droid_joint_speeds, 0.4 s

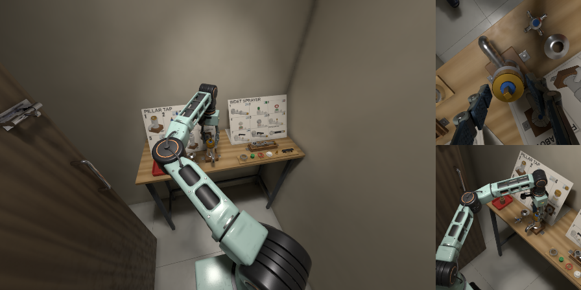R joints -38 83 -99 71 -94 -101 167, 634 32 140, 0 0 -100, 35 94 0, 60. Torso joints 370. Base. Camera 2 118 673, 73 -15 -67, -20 -98 0

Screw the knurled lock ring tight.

[-0.01, -0.06, 0.08, 0.00, -0.08, 0.06, -1.27, 0.57, -0.002, 0.000, 0.000, 0.000]
